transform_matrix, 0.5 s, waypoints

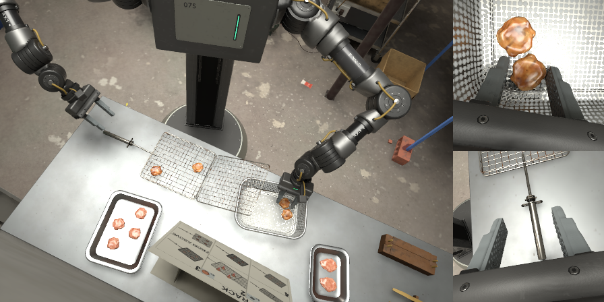R 336 -328 127, 22 67 -71, 95 -31 0, 53. L 526 342 24, 36 -10 -93, -29 -96 0, 44. Base. Camera 876 32 1137, -43 6 -90, -8 99 11
right matrix: 0.218 0.950 0.222 0.336 0.676 -0.311 0.668 -0.328 0.704 0.004 -0.710 0.127; gripper: 0.053
left matrix: 0.889 -0.289 0.355 0.526 -0.269 -0.957 -0.104 0.342 0.370 -0.003 -0.929 0.024; gripper: 0.044
base: 0.000 0.000 0.000

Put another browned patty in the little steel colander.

right matrix: 0.217 0.951 0.221 0.336 0.671 -0.310 0.674 -0.328 0.709 0.002 -0.705 0.127
left matrix: 0.883 -0.298 0.362 0.507 -0.277 -0.955 -0.111 0.317 0.379 -0.002 -0.926 0.133
base: 0.000 0.000 0.001
